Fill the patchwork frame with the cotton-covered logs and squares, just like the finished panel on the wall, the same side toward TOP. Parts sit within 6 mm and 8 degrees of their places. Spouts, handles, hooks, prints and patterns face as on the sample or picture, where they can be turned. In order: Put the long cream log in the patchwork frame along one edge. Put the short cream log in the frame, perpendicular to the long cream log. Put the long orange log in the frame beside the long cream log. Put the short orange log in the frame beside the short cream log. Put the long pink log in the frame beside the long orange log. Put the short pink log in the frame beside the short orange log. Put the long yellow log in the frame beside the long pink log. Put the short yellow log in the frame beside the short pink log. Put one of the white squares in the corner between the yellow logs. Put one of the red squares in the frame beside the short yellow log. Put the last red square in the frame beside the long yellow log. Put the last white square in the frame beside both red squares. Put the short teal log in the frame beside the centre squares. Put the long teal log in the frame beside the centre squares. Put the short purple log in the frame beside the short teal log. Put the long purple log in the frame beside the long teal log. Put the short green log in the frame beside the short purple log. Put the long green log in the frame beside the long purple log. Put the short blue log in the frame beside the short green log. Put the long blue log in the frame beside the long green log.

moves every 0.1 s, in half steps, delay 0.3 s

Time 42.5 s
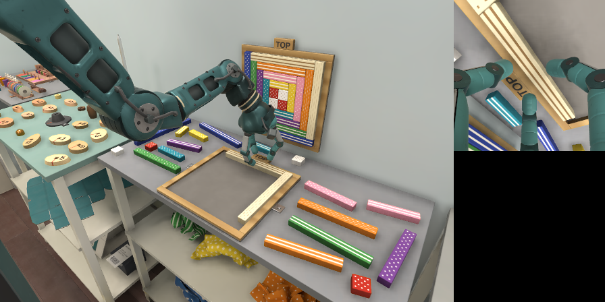C531 R520607418508599506404506526043t500471653i526515653m474515653e456550368

R564500400498556506500
R564500400498556506500
R563500401496556507500
R558504407496552505500
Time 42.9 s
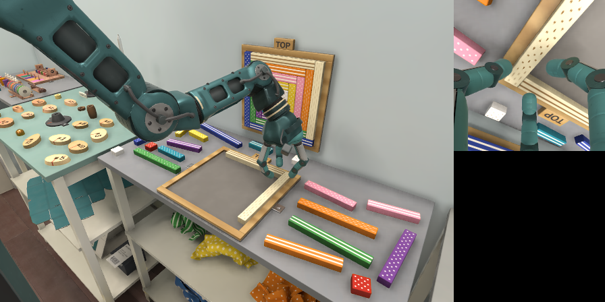C531 R533606398504600504420501560043t500470653i526515653m474515653e464549365

R551510417495544503500
R535514443496532502500
R521514468499518502500
R508512488
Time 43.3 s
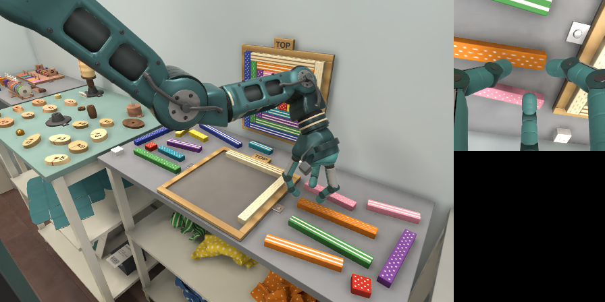C531 R546607377501600501449500586043t500470653i526515653m474515653e477542362

R503504497498502499500
hold
hold
hold
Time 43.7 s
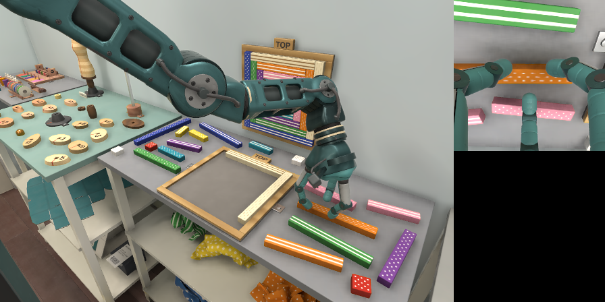C531 R550610371500600500460500592043t500470653i526515653m474515653e485536361

R500504500
R500508500502500501500
R500516500
R500524500t500504500i497498500m504498500
R500522500t500506500i495497500m505497500
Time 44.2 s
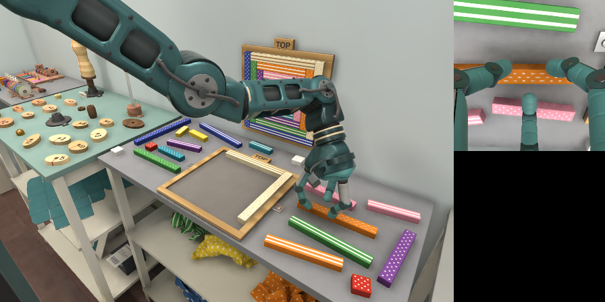C531 R550610371500600499460501592043t500470653i526515653m474515653e485536361

R500514500t500506500i495497500m506497500
Rt500506500i495497500m506497500
Rt500502499i498499499m502499499
Rt500504498i495497497m506497497
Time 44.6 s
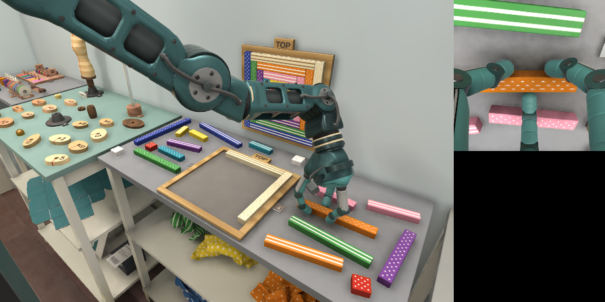C531 R550614371500600500460500592037t500473653i524514653m477513653e487533362

Rt500507497i491495496m510494495
R500496500t500509496i489493495m512493494
R500488500
R497472500500498500500
R496458502500496500500
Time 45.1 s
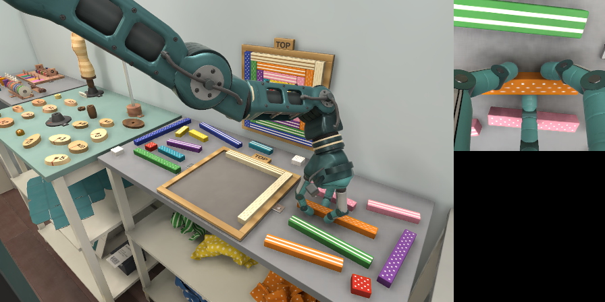C531 R550615371500600500460500592030t500477652i520512652m480512653e488533362

R486460504500486500500
R475468510500472500500
R461482514500460500500
R453492517500450500500
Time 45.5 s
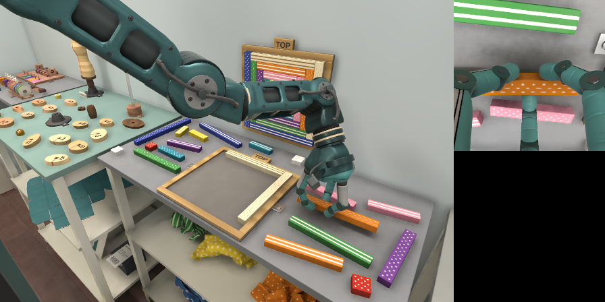C531 R550610371500600500459500591028t500478652i519511652m480512652e484537360

R449500519500444500500
R449500519500444500500
R447500520500444500500
R449500519500444500500
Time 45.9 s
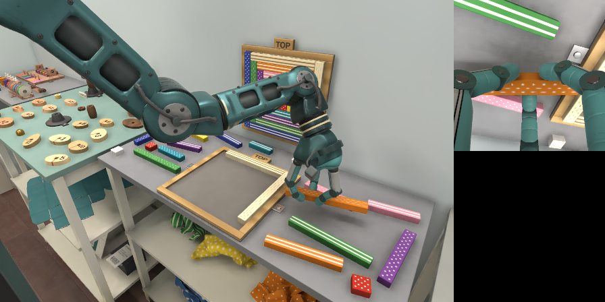C531 R543605374500600500436500577028t500478652i519511652m480512652e472547357

R449500519502444501500
R449500519502444501500
R447500520500444500500
R446500519500444500500
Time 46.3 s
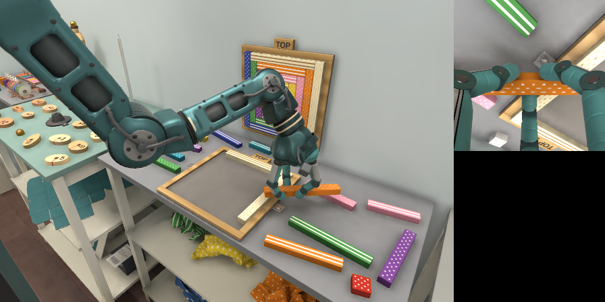C531 R531605378500600500410500544028t500478652i519511652m480512652e459555353

R447502518502444501500
R450504517502446501500
R457508515500454500500
R467514513500464500500
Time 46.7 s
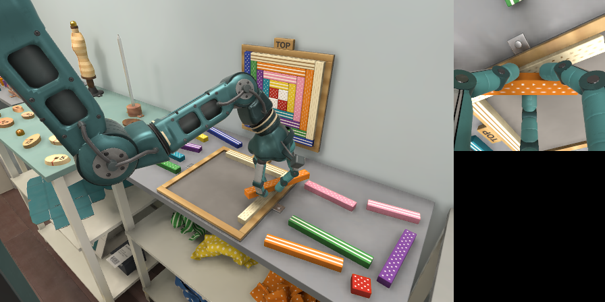C531 R520605382500600500400500503028t500478652i519511652m480512652e448559347

R479516508502478501500
R489514504502490501500
R497508500
R500502500500498500500
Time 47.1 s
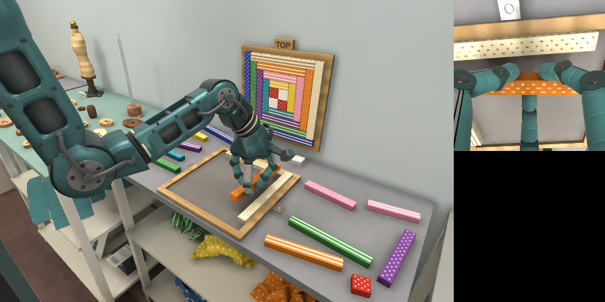C531 R511607385500600500405500469028t500478652i519511652m480512652e440561343

hold
hold
hold
R501502498
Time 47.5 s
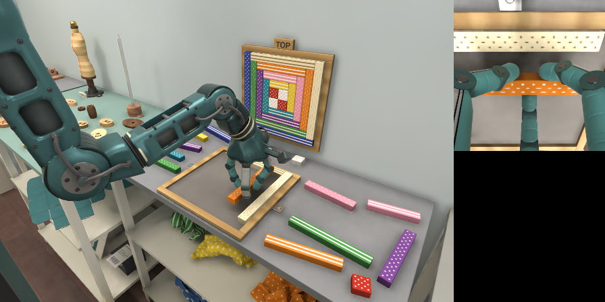C531 R509608386500600500407500464028t500478652i519511652m480512652e439561342

R501510498
R501516498
R498522499
R498522499
R500516500t500503498i494497497m507496496
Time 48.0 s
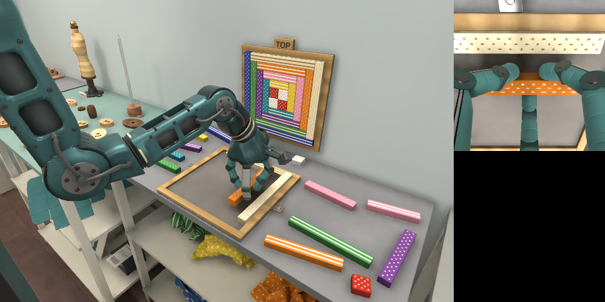C531 R509610385500600500407500464028t500478652i519511652m480512652e439561342

Rt500497500i501501500m500500499
Rt500493501i506503501m496502500
R500500500t500493501i506504501m495503500
Ri506504501
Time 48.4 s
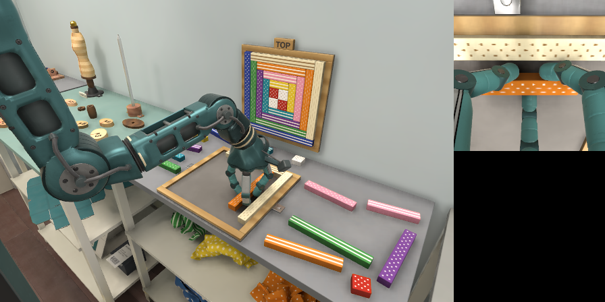C531 R509614385500600500407500464028t500478651i519511652m480512652e439561342

Rt500498500i503502500
Rm499500500
hold
hold
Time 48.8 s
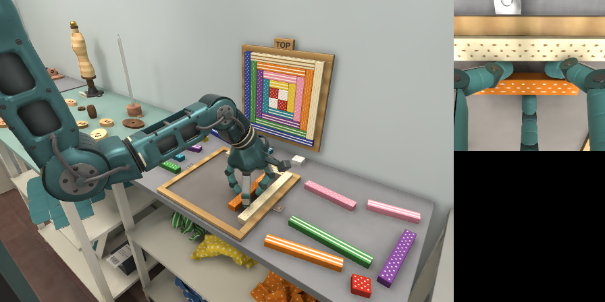C531 R510614385500600500407500464042t500471652i525515653m475515652e439561342

R500498500498500499500
R499492502491500489500
R500486506483500480500
R510484519483502477500
R520486531486502482500i499500500
R522492530491500489500
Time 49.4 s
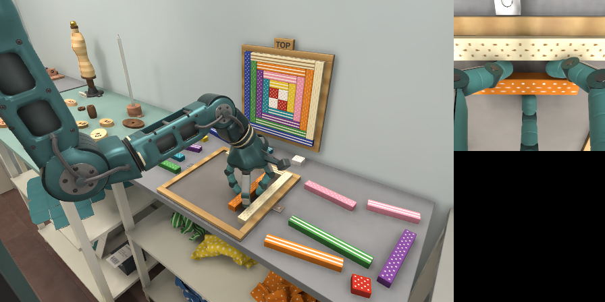C531 R510613385503600497407502464042t500471652i526515652m474515652e438561342

R518498519
R516500503
R518498492
R522500482
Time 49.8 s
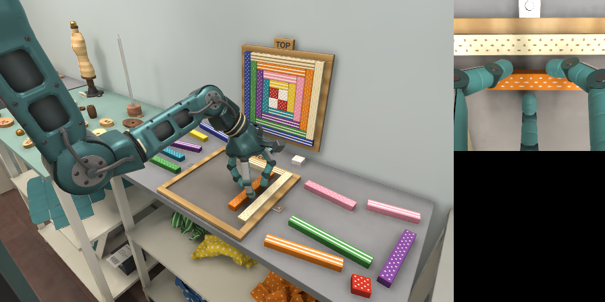C531 R513610390516598487407510464042t500470652i525515652m474515652e440560346

R527500478
R520500486
R511500494
hold
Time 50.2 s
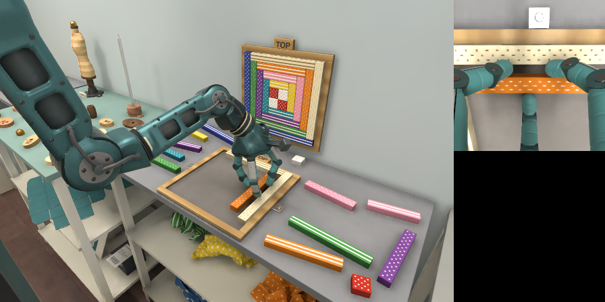C531 R517610389516598487407510464042t500471652i525514652m474515652e442560347

Rm501499500
R501500498
R501500498m502499500
hold
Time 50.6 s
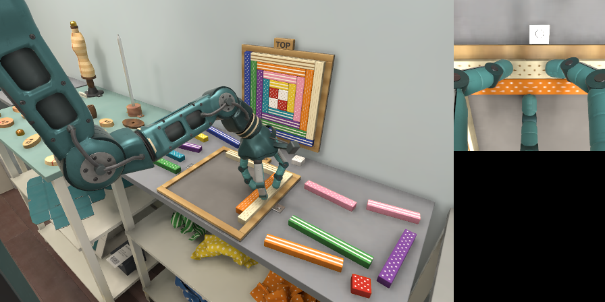C531 R520610387516598487407510464043t500471652i525514652m473515652e443560347

Rm503498500
R499500502
R493500505m504498500
R492500506
R492498506
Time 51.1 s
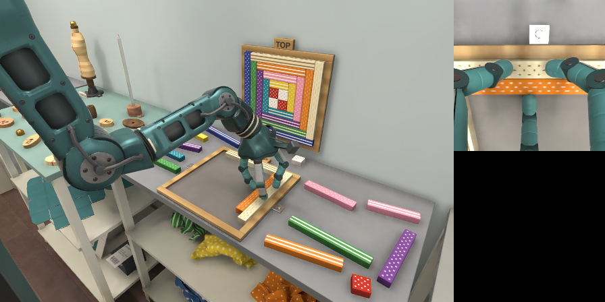C531 R520610387516598487407510464043t500470652i525514652m473515653e443560347

R496492505m499500499
R499482502500502500500m498501500
R502480491503508500500
R508486475506520500500
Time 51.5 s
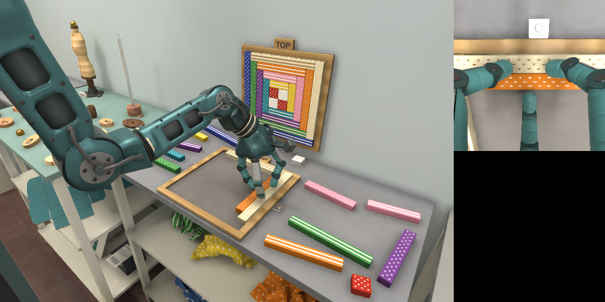C531 R518610388516598487407510464040t500471652i525514652m477513653e442560347

R513494458507532501500t500499500i501501500m498501500
R516498445510544501500
R520498435513552501500
R523500432511556502500
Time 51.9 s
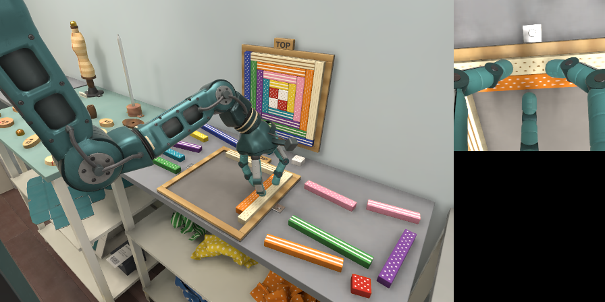C531 R519606385515598488404512474041t500470652i525514652m475514653e443560346

R521500433510556501500
R521500433509556502500
R523500432509556502500
R523500432507556504500
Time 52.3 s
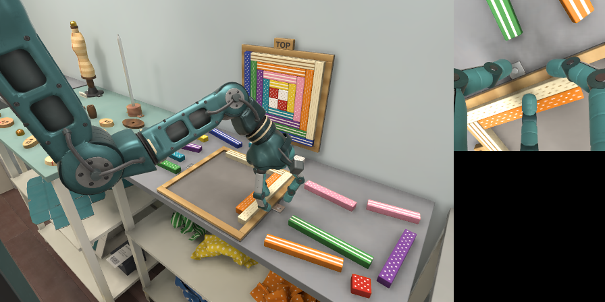C531 R524606371510599492401511513044t500470652i526515652m474515653e444560345

R521500431507556504500
R521500433507554504500
R520504438506550505500
R518510444503546505500
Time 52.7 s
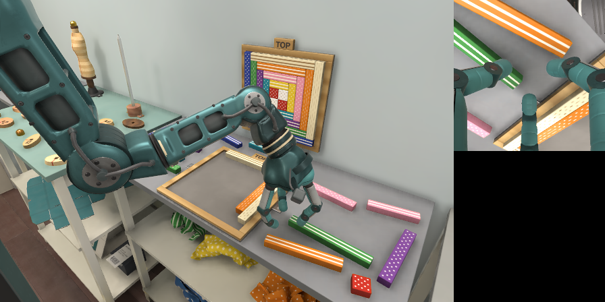C531 R528606357505600496415506553044t500470652i526515652m474515653e449559344

R512516460502534504500
R507516477502518501500
R502512491500508500500
hold
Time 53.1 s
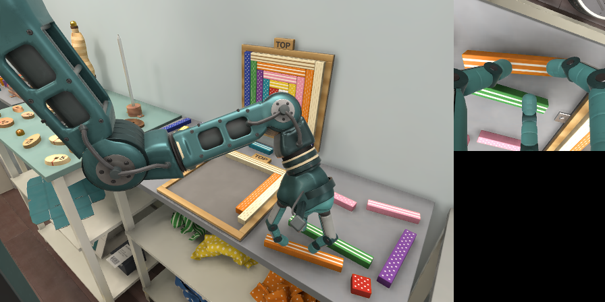C531 R532608344501600500439501579044t500470652i526515652m474515653e456557343

hold
R500500500
hold
hold
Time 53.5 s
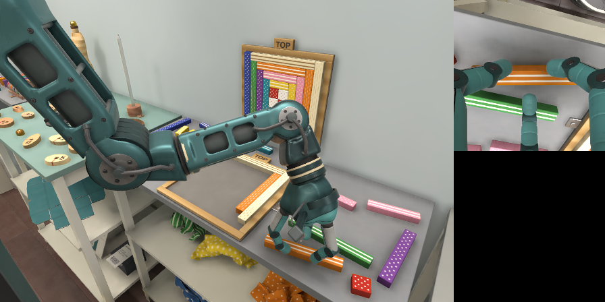C531 R533610342500600500444500583044t500470652i526515652m474515653e458556342

R500504500
R500508500502498501500
R502516501
R502522501t500502500i498499500m502499500
R500520500t500508500i493496500m507496500
R500512500t500504500i498499500m502499500
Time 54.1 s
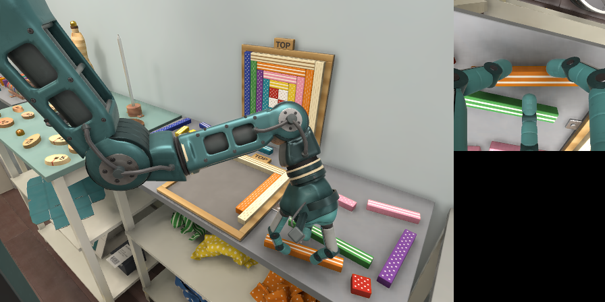C531 R533611342500600500443500582044t500470652i526515652m474515653e458556342

R500506500t500504499i494497498m506497498
Rt500501500i498499500m502499500
Rt500504500i496498500m504498500
R500498500i502501501m499501501
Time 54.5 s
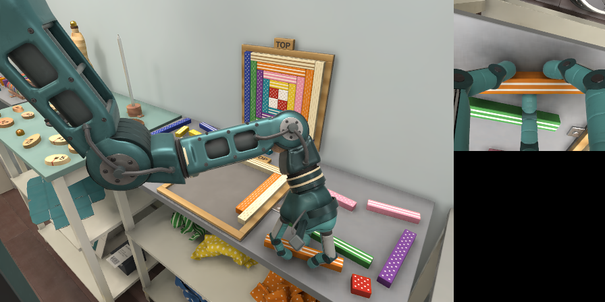C531 R533615343500600501443499582034t500475652i522513652m478513653e459556342

R500496500t500504500
R500490500t500502499i497498498m504498498
R499472502t500504498i491495497m509495496
R496458510t500507496i487493495m514492494
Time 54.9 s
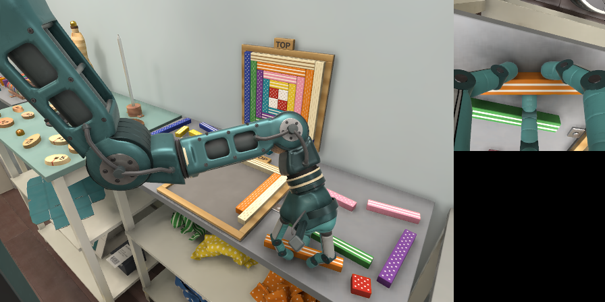C531 R533615343500600501443500582031t500477652i521512653m478512653e459556342

R488458532499504502500m512493495
R480466557499506502500
R471482584500508500500t500506498
R464494607500510500500
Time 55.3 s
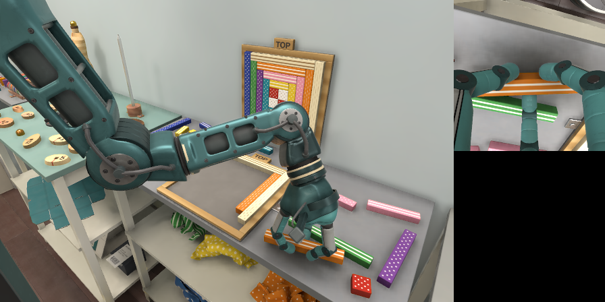C531 R533610343500600501443500582028t500478652i518510651m479512652e458556342

R461498617500512500500
R459500619502512501500
R458500617502512501500
R458500617502512501500
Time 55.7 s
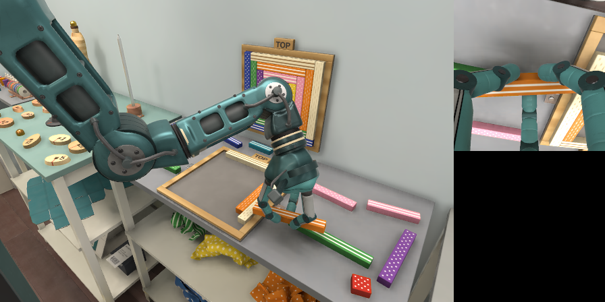C531 R527605360500600500448500585027t500479651i517510651m479512652e458556348

R459500619502512501500
R459500616502512501500
R463506606502510501500
R469512590502508501500
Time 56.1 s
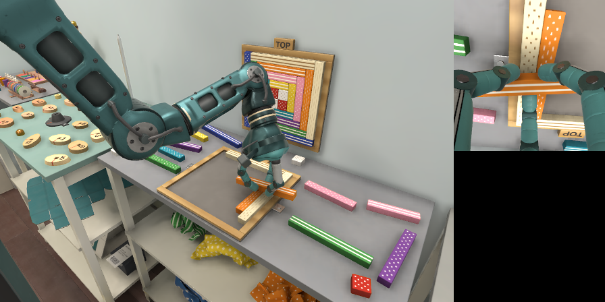C531 R517605385500600500456500590026t500479651i517510651m479512652e459553360

R480514559500506500500
R489512530
R496510510
R500504503502500501500
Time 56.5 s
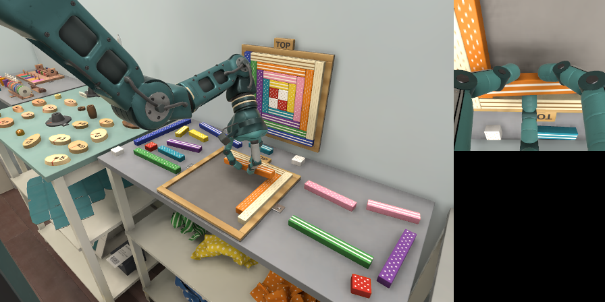C531 R509606408500600500463500593026t500479651i517510651m479512652e461546373

hold
hold
hold
R500500497503500503500
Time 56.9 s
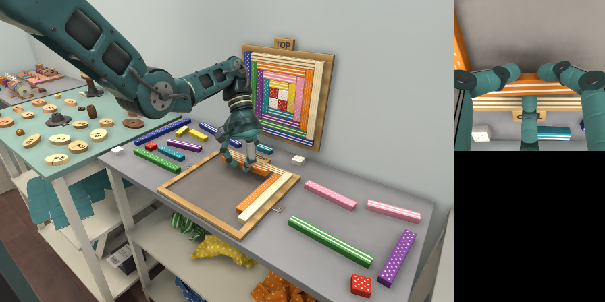C531 R508608412500600500464500593026t500479651i517510651m479512652e461544377

R500502497505502504500
R501508496505502504500
R501516498505500504500
R500522500
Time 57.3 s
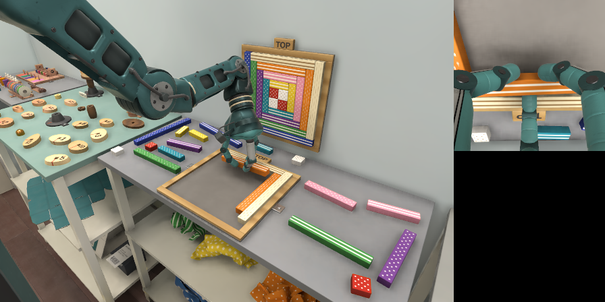C531 R508609412498600501465498593026t500479651i517510651m479512652e461544376

R500522500i492496496
R500516500t500502499i496498498m508496497
R500508500t500496500i503501500m501499499
Rt500492501i507504501m496502500
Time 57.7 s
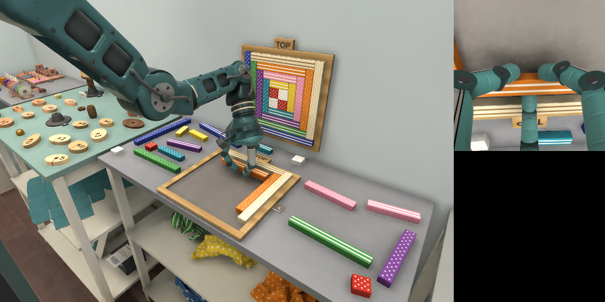C531 R508612412496600503465495594026t500479651i517510651m479512652e462544376

R500500500501500498500t500493501i508504501m495503500
R498494499508500488500t500494501i508504502
R497488500517500478500t500498500i504502501m495503501
R493488496518500476500i501500501m498501501
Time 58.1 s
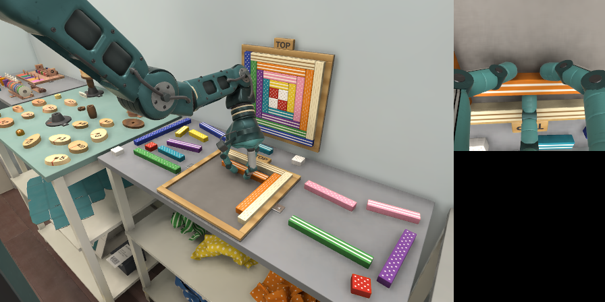C531 R508614412496600504465495594033t500474652i521512651m478513652e463544376

R494488498514500481500
R500494503m501499500
R508498509
R518502519
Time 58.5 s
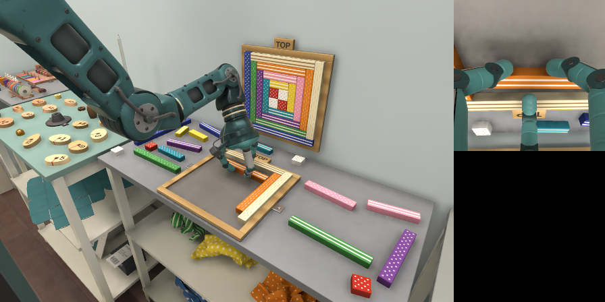C531 R507611412510598514464490593043t500471652i526515653m474515653e455551369

R524502527
R520500523
R512498513t500500501
R506500505
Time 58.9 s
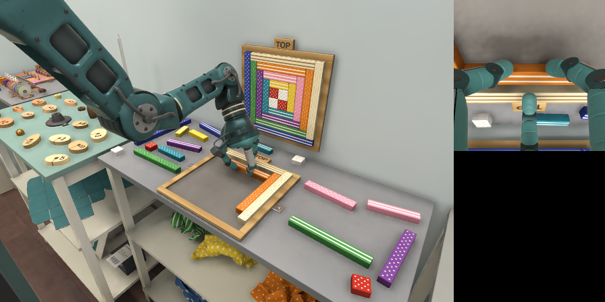C531 R510611414513598516464490593042t500471652i526515653m475515653e455551369

hold
Ri499500499
hold
hold
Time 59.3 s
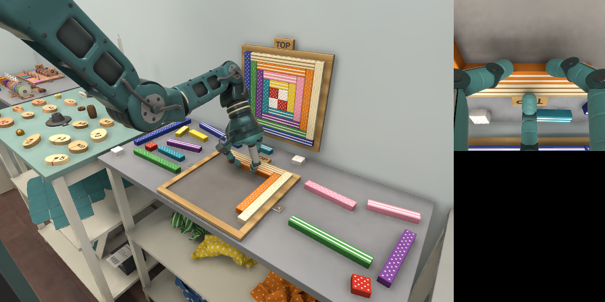C531 R512611417512598516464490593042t500471653i526515653m475515653e458548372

R497500497
R495500493
R494500492t500500499
R494494492
R497484495
R505474494500502500500
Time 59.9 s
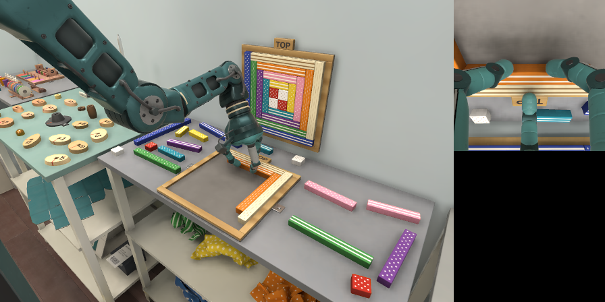C531 R511611416513598516464490593042t500471653i525515652m475515653e457548371

R523466486499502502500
R544462472496502505500t500499501i501500501m499500500
R568454459495504506500
R586448448492506506500i501500500
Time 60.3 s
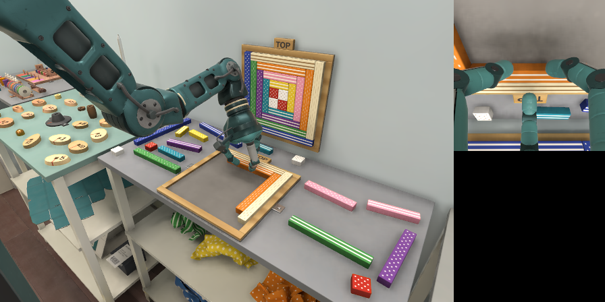C531 R511608415513598516464489593042t500471652i525515652m475515653e457549370

R594444442491506508500
R595444440491506508500
R595444440491506508500
R594442442492506506500
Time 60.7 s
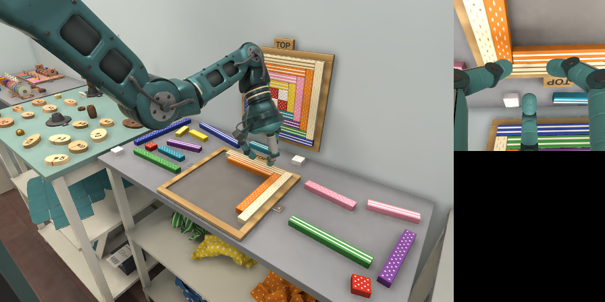C531 R524598407510599512467492594043t500470653i526515653m474515653e466545371

R589446445492504506500
R582450449492504506500
R560464462493504505500
R537476476
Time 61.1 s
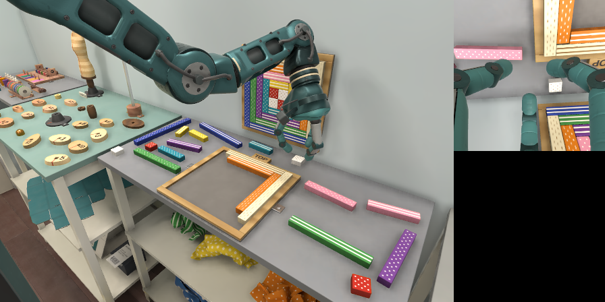C531 R545586394504600505472496596043t500470653i526515652m474515653e483532371

R516490490
R505496497498500499500
hold
hold
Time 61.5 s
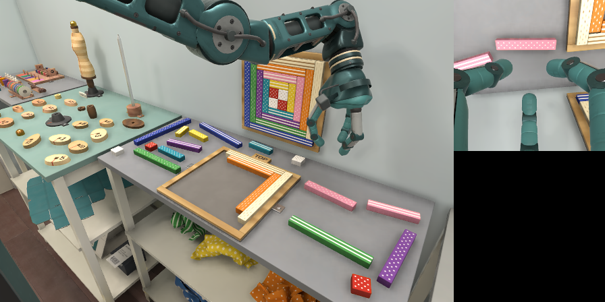C531 R558578385500600501474499597043t500470653i526515652m474515653e495517371

hold
R499508502
R499520502e500518500
R500534500e500536500
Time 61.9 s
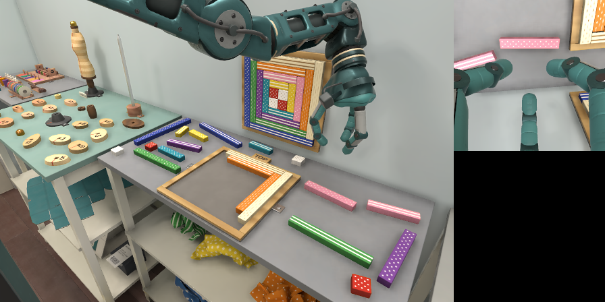C531 R559578385500600500474500597043t500470653i526515652m474515653e496516371

R500546500e500544500
R502552501e502540501
R502550501e502540501
R500544500e500544500
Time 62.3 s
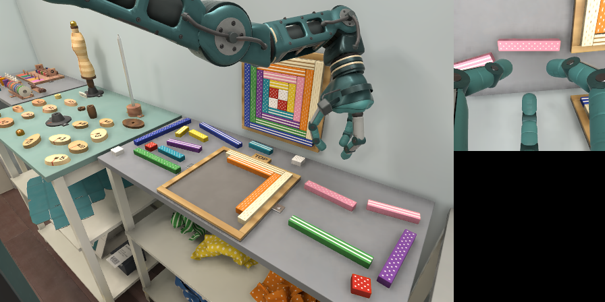C531 R558582385500600500474500597043t500470653i526515652m474515653e496520371

R500542500e500544500
R498542499e500544500
R500540500e500542500
R500540500e500542500
